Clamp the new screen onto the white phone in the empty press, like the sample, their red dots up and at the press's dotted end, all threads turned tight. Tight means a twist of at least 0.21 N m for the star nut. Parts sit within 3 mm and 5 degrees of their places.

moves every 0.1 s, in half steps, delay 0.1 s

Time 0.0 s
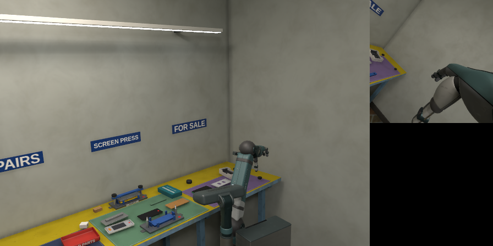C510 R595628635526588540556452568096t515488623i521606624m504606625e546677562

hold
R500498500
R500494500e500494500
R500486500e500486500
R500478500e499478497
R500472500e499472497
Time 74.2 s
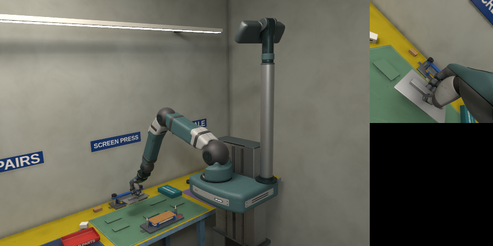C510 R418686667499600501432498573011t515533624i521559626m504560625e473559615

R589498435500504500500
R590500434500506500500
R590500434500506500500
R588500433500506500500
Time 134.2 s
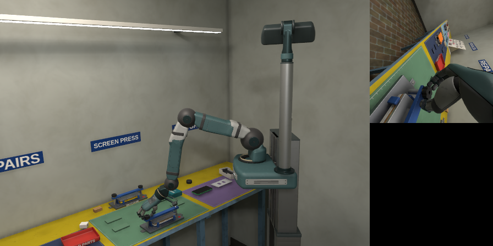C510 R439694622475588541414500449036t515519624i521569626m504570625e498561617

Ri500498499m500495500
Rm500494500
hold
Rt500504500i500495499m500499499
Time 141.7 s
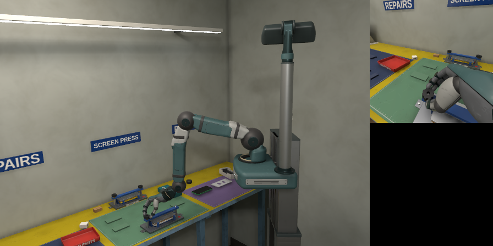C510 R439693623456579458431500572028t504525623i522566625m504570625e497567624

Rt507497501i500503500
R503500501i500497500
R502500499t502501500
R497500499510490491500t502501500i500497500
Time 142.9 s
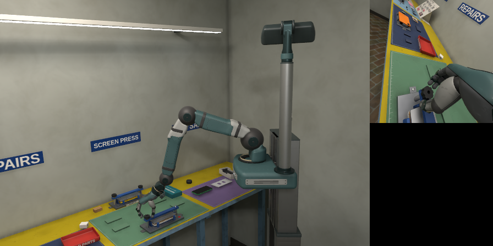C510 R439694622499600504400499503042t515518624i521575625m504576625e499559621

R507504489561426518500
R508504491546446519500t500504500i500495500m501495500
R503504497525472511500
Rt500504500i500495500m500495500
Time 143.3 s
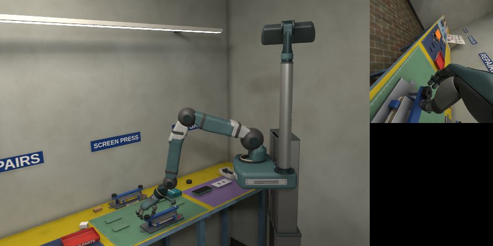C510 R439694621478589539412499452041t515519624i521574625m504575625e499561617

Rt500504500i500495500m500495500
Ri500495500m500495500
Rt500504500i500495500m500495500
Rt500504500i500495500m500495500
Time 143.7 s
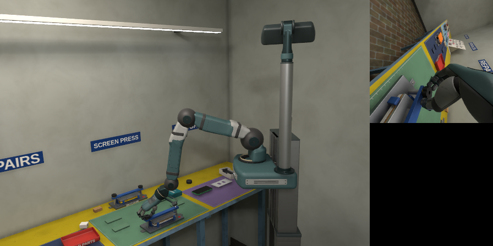C510 R439695621475588541414500449029t515523624i521568625m504568625e498562617

Rt500499500i499500500m500495500
Ri500501500m500495500
Rt500506499i500495499m500499499
Rt501518496i500487497m500496498
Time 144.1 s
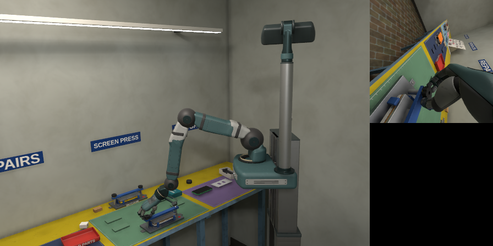C510 R439694621475588541414500449027t515523624i521567626m504564626e498562617

Rt501519495i499487496m500495497
R499498503486516494500t502520494i499486495m500493497
R496496506461544483500t502521494i499485495
R492494509445566480500t503522494
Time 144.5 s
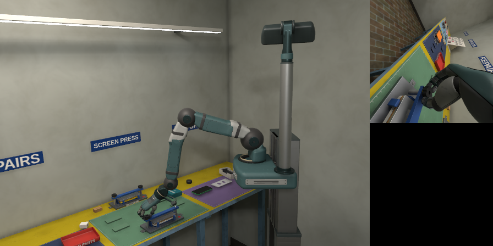C510 R439695621481591537410499456022t514526624i521565625m504563625e499561617

R495494510441576486500t505525492i499483494m501493497
R497496511441578494500t508528490i499482493m501492497
R500496515442580502500t512530489i498482493m501491497
R503498516442580510500t516530489m500490496
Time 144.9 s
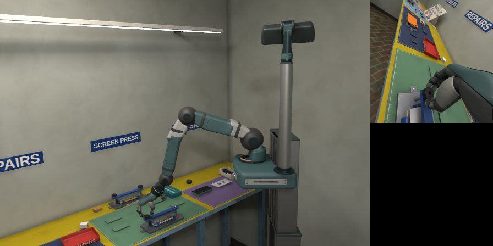C510 R438695621499600500400499507020t504527623i523562625m505564624e499560620

R507498515443578518500t520529490m500488496
R511500515440576530500t524528490i498483493
R513504515438574541500
R511504509449556537500t517524492m500491496
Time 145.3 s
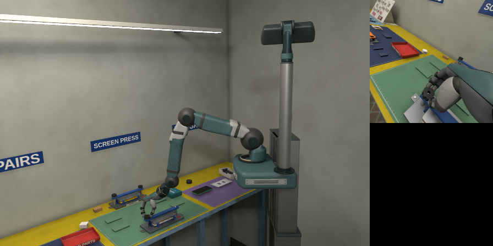C510 R439694623475591466418499558016t501532621i522564625m504563625e499562623

R505502503473528521500
hold
R498502501499502503500
hold
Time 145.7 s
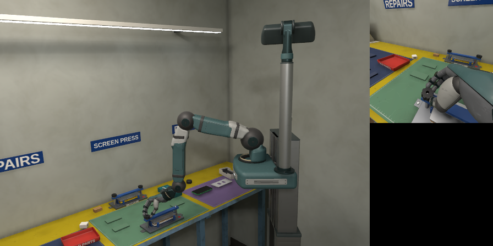C510 R440694623457580458430500572013t499536619i523564625m504564625e497567625

hold
Rt516516496i498483493m501493497
Rt514503502i498495498m501501500
Rt511488505i498508500m500510501
Rt510482504i498513500m500510500
Rt512480504i499513500m500513500
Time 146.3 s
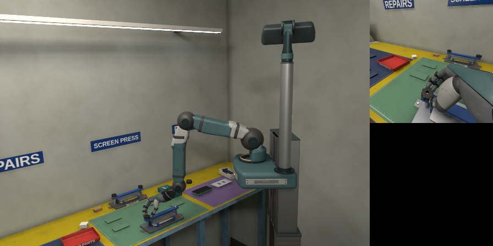C510 R440694623456580458431500572015t499535619i523565625m504565625e497567625

Rt512485501i499509500m500507500
Rt507494501i500503500
Rt504500500
R501494502502498499500t500503500i500499500
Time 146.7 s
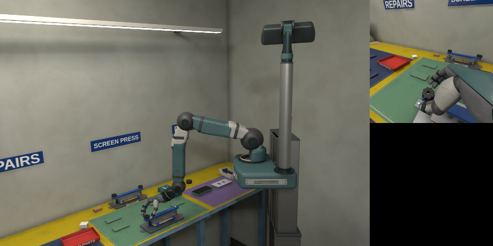C510 R439694623456579458431500572050t516513624i521578625m504578625e497567625

R500482500508494499500
R500464500516486499500t499501500
R499448498524480496500
R497446516527482498500t499498500i500502500m500502500
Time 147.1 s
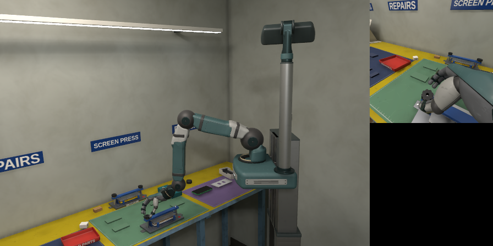C510 R439691623458582461427496569047t516516624i521578625m504578625e498564624

R495454550525490500500
R496470585521500501500
R498484606516510503500
R503494613512514505500
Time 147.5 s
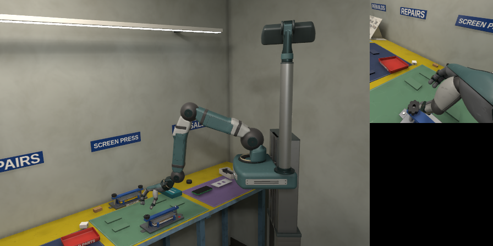C510 R439682633462588472422485561050t515515624i521579625m504579625e502555629

R508498615510516505500
R513498618510516505500
R517496618512516505500
R523496617512516505500
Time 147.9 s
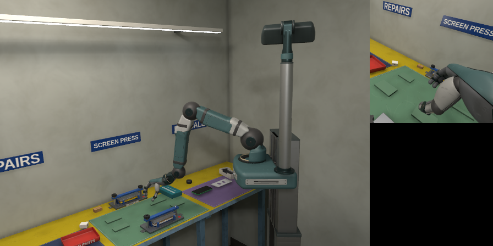C510 R440681656456588483430478568050t515514624i521579625m504580625e505556640

R529498615511516503500
R534498613511516503500
R539498614511516503500
R543498612513516502500
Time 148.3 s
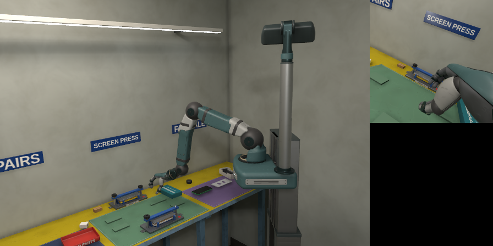C510 R444680679453588496438471573050t515514624i521580625m504580625e509558652

R546496609513516500500
R551496607513516500500
R555498604511518501500
R558498603511518501500
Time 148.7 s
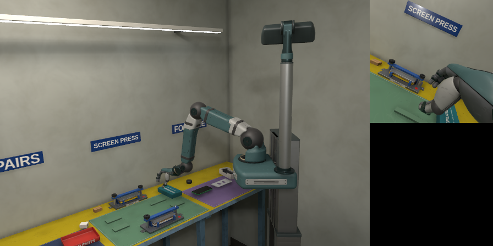C510 R453679701453588509447464577050t515514624i521580625m504580625e515560662

R562498602513516500500
R567498598514516498500
R571498595512516498500
R574496592512516498500
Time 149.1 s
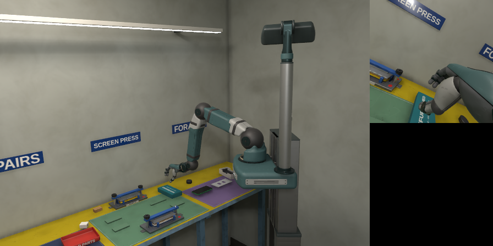C510 R465679722455587521456457579050t515514624i521580625m504580625e523562672

R579498588511516496500
R583498587511516496500
R584498584511518496500
R587498579511516496500
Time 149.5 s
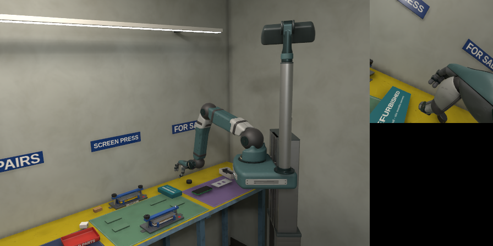C510 R481679741460585533464452580050t515514624i521580625m504580625e531564680

R590496576511516496500
R593498573511518494500
R596498570509518495500
R597498567511518494500
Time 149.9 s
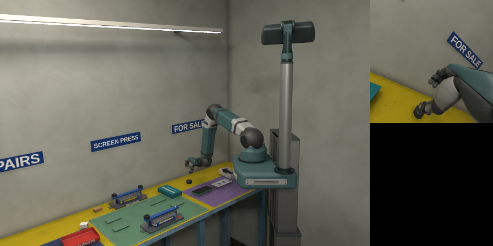C510 R499678756466583544473447580050t515514624i521580625m504580625e541566687

R600498562511516494500
R603498557510516493500
R604496555508516493500
R607498552508518493500
